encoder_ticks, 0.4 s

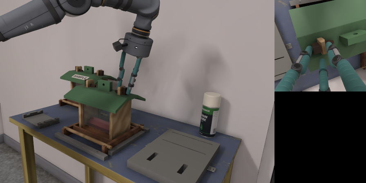R joints 17 -11 52 46 -22 109 -96, 662 -20 196, -10 24 -96, -80 55 22, 38. Torso joints 846. Base. Camera 295 -697 385, 51 82 -26, 86 -51 5
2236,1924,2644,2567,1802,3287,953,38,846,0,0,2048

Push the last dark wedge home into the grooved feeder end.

2234,1925,2646,2562,1799,3289,952,52,846,0,0,2048
